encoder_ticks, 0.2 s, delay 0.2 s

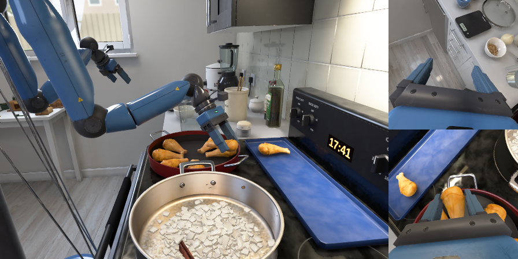R joints 23 6 103 -33 -89 -124, 453 -503 82, 6 -62 -79, -100 -10 0, 54. L joints -5 4 132 -9 -94 -170, 536 213 219, 66 10 -75, 16 -99 0, 94. Torso joints 801. Base. Camera -132 -892 388, 69 63 -34, 67 -75 -3
2306,2121,3215,1672,1037,642,54,1993,2092,3544,1943,973,110,94,801,0,0,2048

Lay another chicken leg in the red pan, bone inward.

2294,2090,3159,1644,1063,760,51,1993,2092,3544,1944,973,110,94,801,0,0,2048
